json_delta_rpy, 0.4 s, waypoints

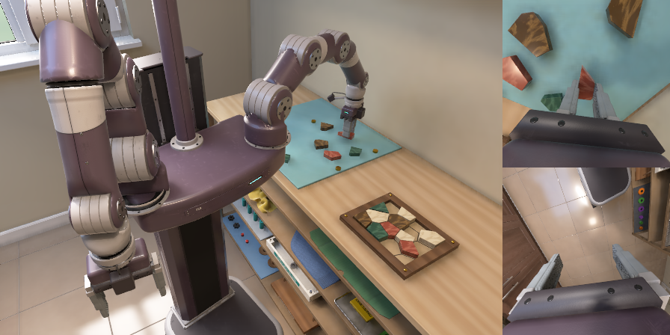R 247 -301 1067, 0 0 -100, 26 96 0, 94. L -21 690 911, 0 0 -100, -22 98 0, 29. Base. Camera 680 -346 1645, -63 48 -60, 62 78 -2

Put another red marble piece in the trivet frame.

{"right": {"position": {"x": -0.3, "y": 0.3, "z": 0.2}}, "left": {"position": {"x": 57.9, "y": -28.8, "z": 24.7}, "rotation": {"roll": 0.0, "pitch": 0.0, "yaw": 21.0}, "grip": 0.25}, "base": {"forward": 0.1, "left": 0.0, "turn_left": 0.0}}
